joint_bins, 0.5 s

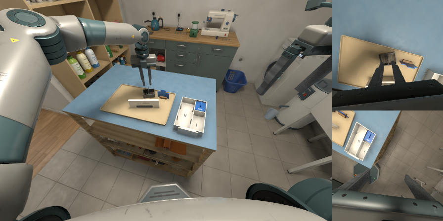R joints 132 74 -96 124 -60 112 -125, 383 -409 296, 0 0 -100, 0 -100 0, 128. L joints 106 11 -114 68 -67 78 53, 721 58 107, -1 0 -100, 5 -100 0, 29. Torso joints 686. Camera 132 -9 527, 64 -6 -76, -9 -100 0

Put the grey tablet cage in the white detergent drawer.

128 128 128 128 128 128 128 255 123 128 126 129 125 122 130 57 128
